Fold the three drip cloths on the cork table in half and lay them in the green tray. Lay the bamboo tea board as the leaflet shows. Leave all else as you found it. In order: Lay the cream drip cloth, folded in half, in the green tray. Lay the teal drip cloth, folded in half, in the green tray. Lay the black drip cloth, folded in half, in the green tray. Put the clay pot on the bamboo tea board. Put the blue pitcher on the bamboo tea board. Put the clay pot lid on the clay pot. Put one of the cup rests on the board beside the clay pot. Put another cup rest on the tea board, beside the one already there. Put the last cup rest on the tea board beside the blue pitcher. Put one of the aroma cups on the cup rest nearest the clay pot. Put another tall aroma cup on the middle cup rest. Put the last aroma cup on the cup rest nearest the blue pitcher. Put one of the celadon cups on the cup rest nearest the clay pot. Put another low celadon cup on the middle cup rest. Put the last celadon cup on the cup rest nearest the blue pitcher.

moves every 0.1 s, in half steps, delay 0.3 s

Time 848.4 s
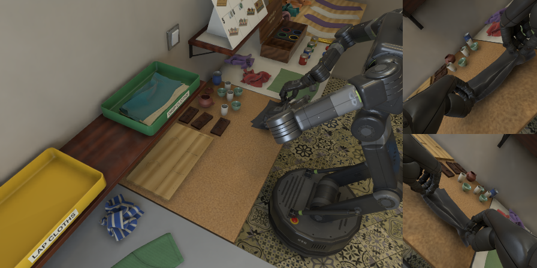C546 R612743548493600500406494532000t518549621i525559625m504555623r488553622l473555610e688681601 L588747511496600507575508435000t518451620i526443625m504448624r487449621l473447609e572671428

R487482508 L488474506
R484482508 L487474508
R483480510 L485476506
R483478510 L486476509
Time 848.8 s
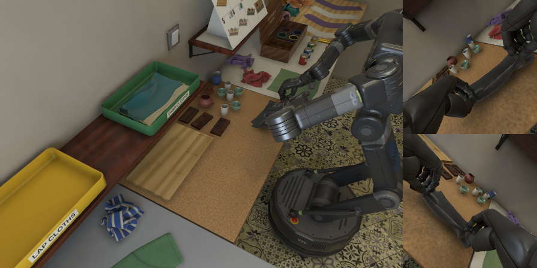C546 R610741550492600500406493532000t518549621i525559625m504555623r488553622l473555610e687680602 L586742512496600507575507435000t518451620i526443625m504448624r487450621l473447609e570668427

R483478510 L484476508e490478507
R483478510e485484506 L484474511e490478507
R482478511 L486476509
R483476510 L486474509
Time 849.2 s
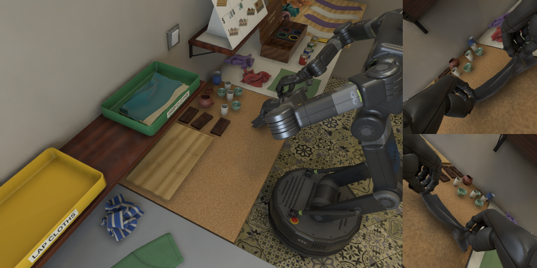C546 R607737552492600500406493532000t518549621i525559625m504555623r488553622l473555610e686678603 L583737514496600507575507435000t518451620i526443625m504448624r487450621l473447609e569666427

R484478508 L485476506
R485476506 L488474506
R487476508 L491476506
R487474508 L490474507
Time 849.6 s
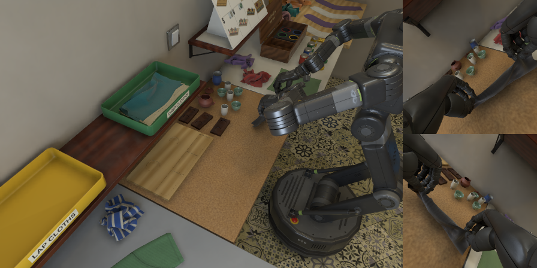C546 R603733554492600500406493532000t518549621i525559625m504555623r488553622l473555610e683675604 L580733516496600507575507435000t518451620i526443625m504448624r487450621l473447609e567662428

R488476509 L488474506
R488476506 L489474504
R488474506502500501500 L489474504
R488474506 L491474506
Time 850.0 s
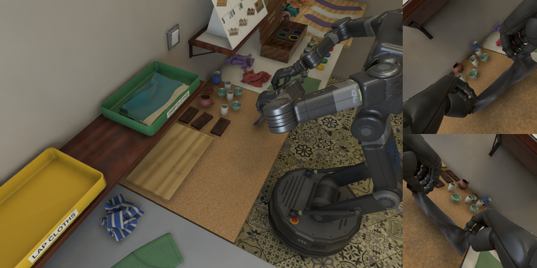C546 R600728555492600500406493532000t518549621i525559625m504555623r488553622l473555610e682673605 L577728517496600507575507435000t518451620i526443625m504448624r487450621l473447609e566659428

R491474506 L491474506e493480502
R491474506 L492474504500500503500e495482504
R490472507 L492472504e494482501
R490472507499500502500 L492472504e496484499
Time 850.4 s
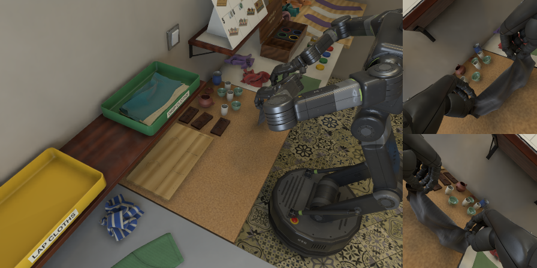C546 R598724557492600500406492532000t518549621i525559625m504555623r488553622l473555610e680671606 L575724518497600507575507435000t518451620i526443625m504448624r487450621l473447609e566656428

R491472506 L491474506e496484499
R492472504 L492476504e497486500
R493476502502500501500 L493478502e497486500
R493480502 L494480501
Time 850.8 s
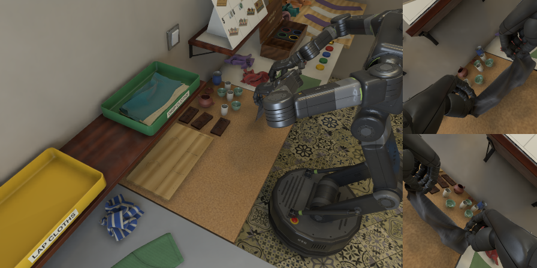C546 R595719558492600500406492532000t517549621i525559625m504555623r488553622l473555610e679669607 L573719519495600507575508435000t518451620i526443625m504448624r487450621l473447609e565653428

R494484501 L496484502
R497488500 L499490502
L500494500502500501500
hold
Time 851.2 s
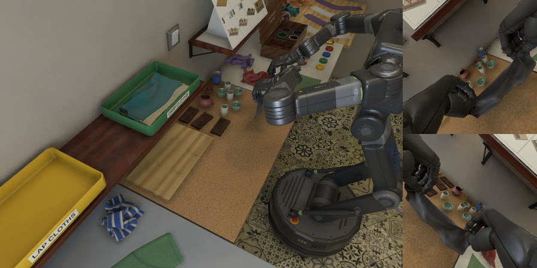C546 R594715559491600501406491532000t517549621i525559625m504555623r488553622l473555610e678667607 L572715520495600507575508435000t518451620i526443625m504448624r487450621l473447609e564650428

hold
hold
hold
hold
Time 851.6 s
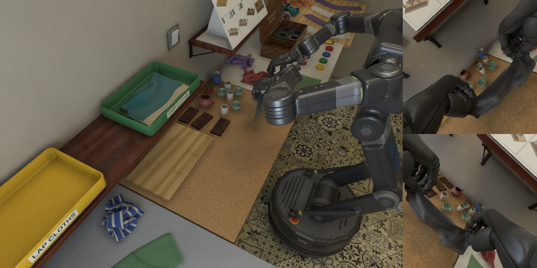C546 R593714559491600501406491532000t517549621i525559625m504555623r488553622l473555610e677666607 L571714520495600508575509435000t518451620i526443625m504448624r487450621l473447609e564650428

hold
R504498498
hold
hold
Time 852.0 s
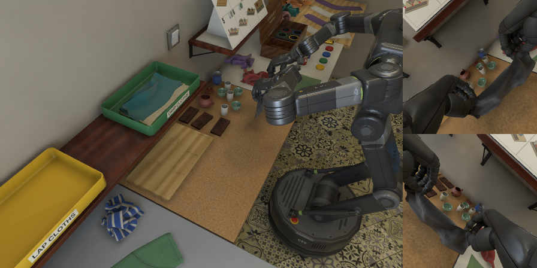C546 R593714559491600501406491532000t517549621i525559625m504555623r488553622l473555610e677666607 L571714520495600508575509435000t518451620i526443625m504448624r487450621l473447609e564650428

hold
hold
hold
B500501500
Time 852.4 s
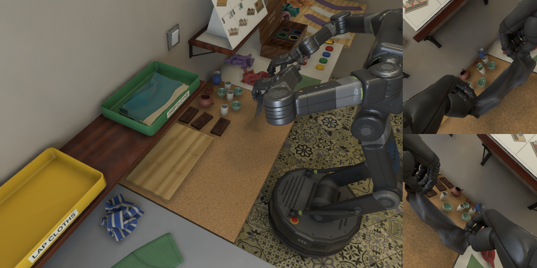C546 R593714559491600501406491532000t517549621i525559625m504555623r488553622l473555610e678666607 L571714520495600508575509435000t518451620i526443625m504448624r487450621l473447609e564650428

B501506500
R501498498 B502513500
B503522500
B504529500
B506536500
L500498497 B507543500
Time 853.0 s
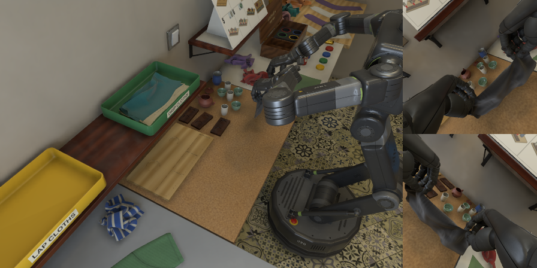C546 R592714557491600500406491532000t517549621i525559625m504555623r488553622l473555610e676666606 L570714519495600507575509435000t518451620i526443625m504448624r487450621l473447609e563650426

B508550500
B508555500
B509560500
B509563499
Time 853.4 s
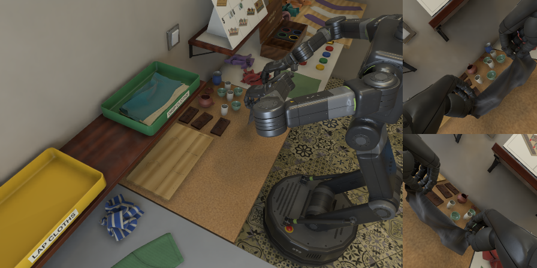C546 R582714545491600500406491532000t517549621i525559625m504555623r488553622l473555610e667666594 L560714506495600508575509435000t518451620i526443625m504448624r487450621l473447609e554650415

B510567499
B511569500
B511571500
B511572500
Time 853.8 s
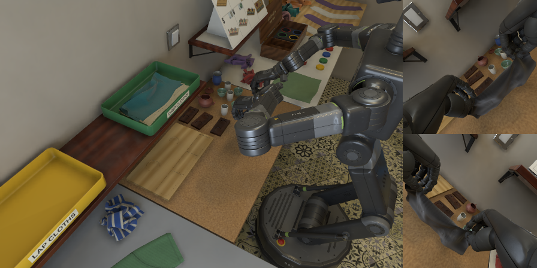C546 R567714525491600500406491532000t517549621i525559625m504555623r488553622l473555610e653666576 L544714486495600508575509435000t518451620i526443625m504448624r487450621l473447609e539650397

B510570500
B511569500
B510568500
B510565499
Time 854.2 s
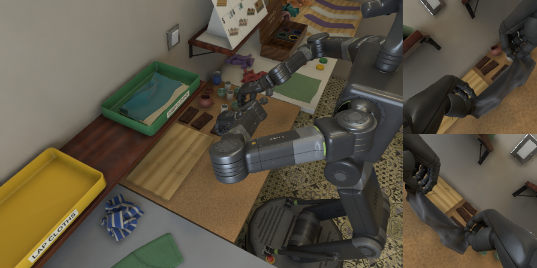C546 R548714502491600501406491532000t517549621i525559625m504555623r488553622l473555610e635666553 L526714463495600508575509435000t518451620i526443625m504448624r487450621l473447609e521650374

B509561500
B509557500
B508552500
B507546499
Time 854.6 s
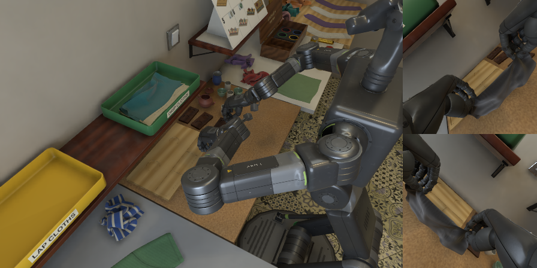C546 R531714480491600501406491532000t517549621i525559625m504555623r488553622l473555610e618666531 L509714442495600508575509435000t518451620i526443625m504448624r487450621l473447609e504650352

B506539500
B505531500
B504524500
B502516500
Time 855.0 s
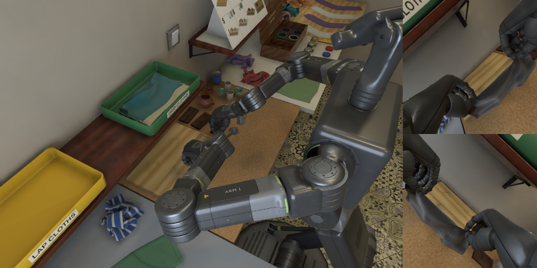C546 R518714464491600501406491533000t517549621i525559625m504555623r488553622l473555610e604666514 L496714425495600508575509435000t518451620i526443625m504448624r487450621l473447609e490650335

B501508500
hold
hold
hold
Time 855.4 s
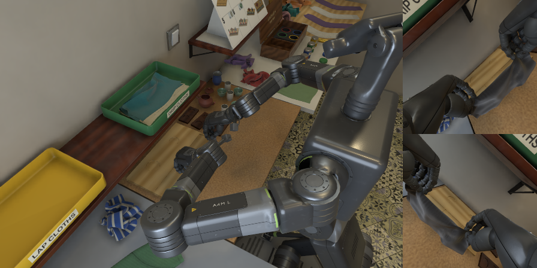C546 R512714457491600501406491532000t517549621i525559625m504555623r488553622l473555610e598666506 L490714418495600508575509435000t518451620i526443625m504448624r487450621l473447609e483650327

hold
hold
hold
hold
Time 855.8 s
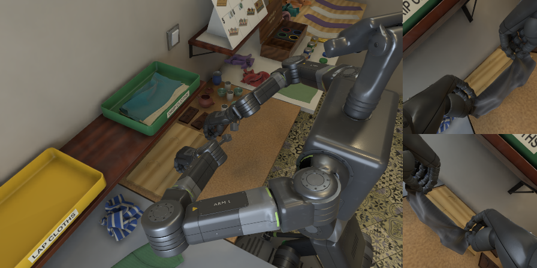C546 R513714457491600500406491533000t517549621i525559625m504555623r488553622l473555610e597666505 L491714419495600508575509434000t518451620i526443625m504448624r487450621l473447609e483650326

hold
hold
hold
hold
R502486497 L502486497502500501500
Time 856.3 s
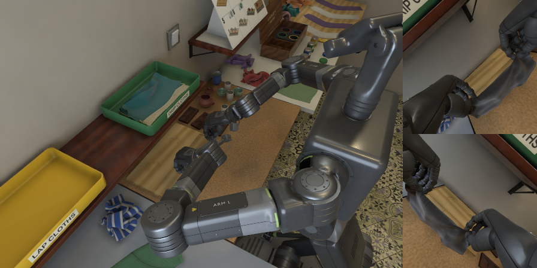C546 R513714457491600501406491533000t517549621i525559625m504555623r488553622l473555610e597666505 L490714418495600508575509435000t518451620i526443625m504448624r487450621l473447609e483650326

R504472495500500503500 L504472495503500502500
R504452495502500507500 L504452495504500505500
R504440495504500508500 L505442494504500505500
R505432494504500508500 L505434494504500505500
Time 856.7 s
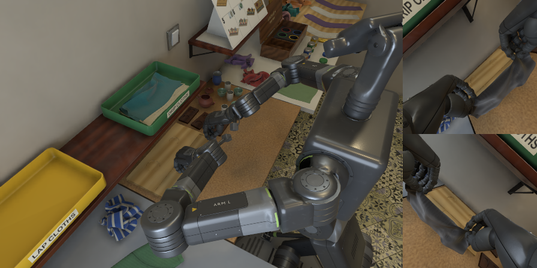C546 R513713457491600500406491533000t517549621i525559625m504555623r488553622l473555610e597666505 L491713418495600508575510435000t518451620i526443625m504448624r487450621l473447609e483649326

R505434494502500507500 L503434492504500505500e497466490
R504434495502500507500 L504434495505500506500e496462492
R502434497502500507500 L502434497505500506500
R504436495502500507500e488470506 L504436495506498505500
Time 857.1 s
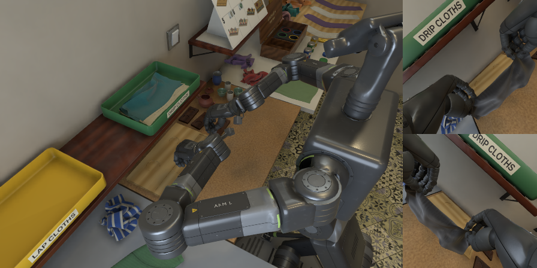C546 R513702456486599503406486532000t517549621i525559625m504555623r488553622l473555610e596663506 L491702417491599511575514435000t518451620i526443625m504448624r487450621l473447609e482646324

R504432495502502507500 L502432494506498505500
R504434495502502507500 L502434497505500506500l500501500
R502434497502500507500 L502434497505500506500
R502434497504500508500 L504434498505500506500
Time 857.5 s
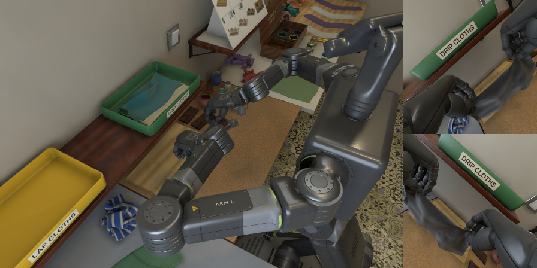C546 R513689455481598504407481532000t517549621i525559625m504555623r488553622l473555610e595658507 L491689417487598515574519436000t518451620i526443625m504448624r487450621l473447609e482639322

R504434498504500508500 L502434497505500506500
R502432497503500510500e490484503 L501432498505500506500e502462497
R503432500501500508500e490464503 L501432498505500506500
R501432498502500507500e490460507 L503432500505500506500
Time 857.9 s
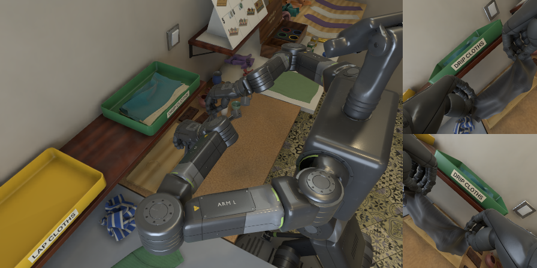C546 R513676455476597506409476532000t517549621i525559625m504555623r488553622l473555610e592653508 L491677417483597518574525437000t518451620i526443625m504448624r487450621l473448609e482634321

R502432501504500508500e489458502 L501434498505500506500
R501432498503500510500e488468499 L501432498505500506500
R500434500503500510500e493470502 L500432500505500506500
R500436500502500507500e490468500 L500436500505500506500
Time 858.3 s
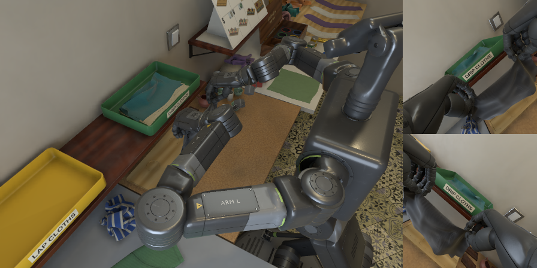C546 R513664455471595508410470532000t517549621i525559625m504555623r488553622l473555610e590647509 L491664417479595522572530438000t518451620i526443625m504448624r487450621l473448609e482627320

R499436502502500507500 L499436502507498508500
R496436502502500507500 L496438502505498506500
R492438504504500508500 L492438504505500506500
R484438508503500510500 L484438508505500506500
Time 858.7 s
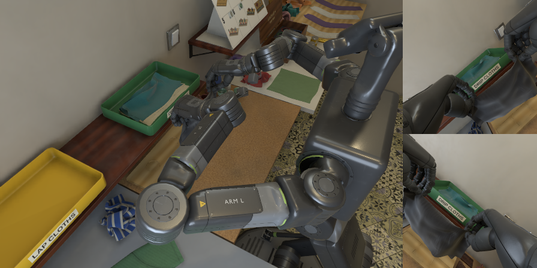C546 R513651455466594509412465531000t517549621i525559625m504555623r488553622l473555610e588641509 L490651417475594525571535439000t518450620i526443625m504448624r487450621l473448609e483620319

R479442512502500507500 L479442512505500506500
R476448515501500506500 L476448515505500504500
R478456513501500506500 L478456513505500504500e504482501
R482468511501500506500 L483466510
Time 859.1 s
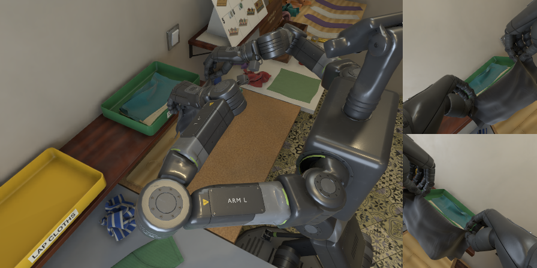C546 R510639457461591511414459531000t517549621i525559625m504555623r488553622l473555610e586635508 L488639418471591528570540441000t518450620i526443625m504448624r487450621l473448609e484616319

R488476506502500504500 L488476506502500504500
R495486504 L495486504
R500492500
hold
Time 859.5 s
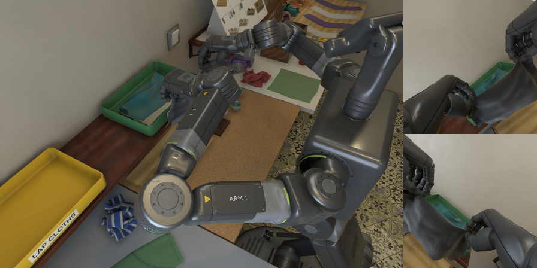C546 R505631460458590512415457530000t517549621i525559625m504555623r488553622l473555610e585632508 L483631421469590530569543442000t518450620i526443625m504448624r487450621l473448609e485613319

R503498500
hold
hold
hold
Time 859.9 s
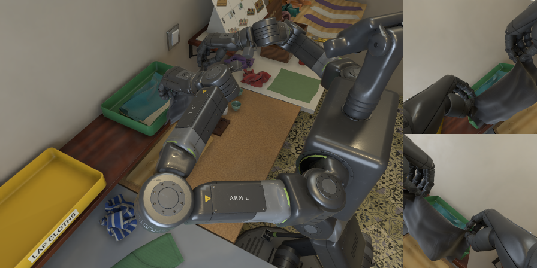C546 R505630460458590512415456530000t517549621i525559625m504555623r488553622l473555610e584631508 L482630421468590531568544442000t518450620i526443625m504448624r487450621l473448609e485612320

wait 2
R509510494 L509510494498500499500
R517522490500500497500 L516522489498500496500
R525540486498500493500 L525540486496500495500
R529550482497500490500e508514503 L529550484495500494500
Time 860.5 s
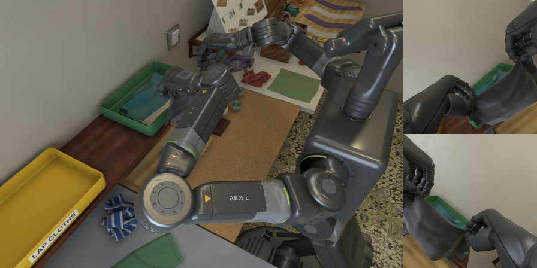C546 R505630460458590512415456530000t517549621i525559625m504555623r488553622l473555610e584631508 L482630421468590531568544442000t518450620i526443625m504448624r487450621l473448609e485612320

R530560483497500490500e509518502 L530560483493500492500
R528558483497500490500e509522504 L528560483493500492500
R525562486496500489500e507526500 L525562486493500492500
R520562487497500490500 L521562488493500492500
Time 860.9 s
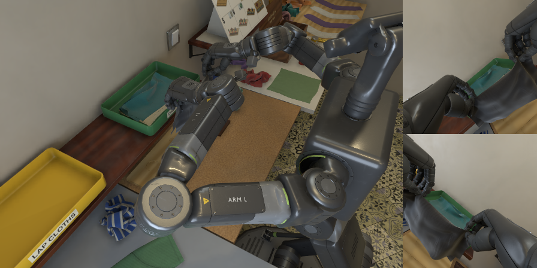C546 R509639457462592511413460531000t517549621i525559625m504555623r488553622l473555610e586634508 L487639419472592528570540440000t518450620i526443625m504448624r487450621l473448609e484615319

R517568490496500492500 L517566490493500492500
R513566492498500493500 L513566492495500494500
R512570494496500492500 L510570493495500494500e496530502
R509570494499500492500 L511570496495500494500e494528501
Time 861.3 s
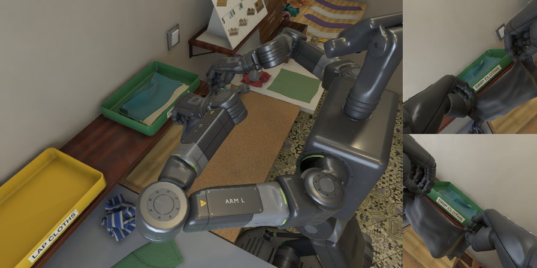C546 R514652455468594509411467532000t517549621i525559625m504555623r488553622l473555610e587639509 L492652416477594524572533439000t518450620i526443625m504448624r487450621l473448609e483619319

R509570494498500493500 L509570494494500495500
R509568494498500493500 L511570496494502495500
R509570494496500492500 L510570493495500494500
R512566494498500493500 L512566494496500495500
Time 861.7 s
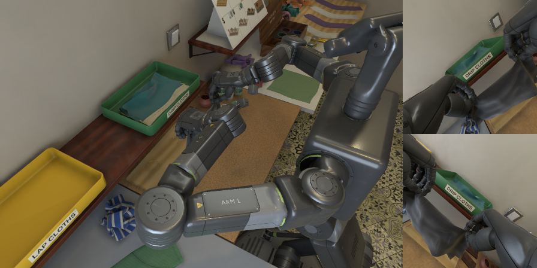C546 R516666454473596507410472532000t517549621i525559625m504555623r488553622l473555610e590646509 L494666415481596520573528438000t518450620i526443625m504448624r487450621l473448609e483625320

R514564491498500493500e514528498 L513564492496500495500
R517562490498500493500e514524498 L517562490496500495500e499528504
R522558487 L522558487496500495500
R528556483498500496500 L529556484
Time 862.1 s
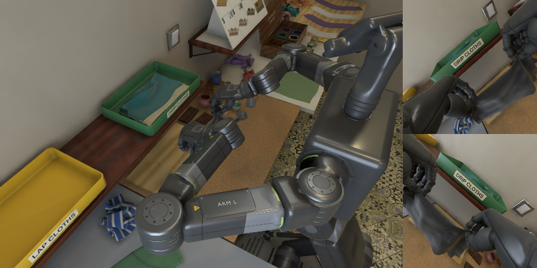C546 R518679453478597505408477533000t517549621i525559625m504555623r488553622l473555610e592653508 L495680414485597517574523437000t518450620i526443625m504448624r487450621l473448609e482633320

R536554479498498496500 L536554479497500498500
R540554477499500494500 L541554476497500498500
R544552475499500494500 L544552475495500496500
R545552474 L546552475
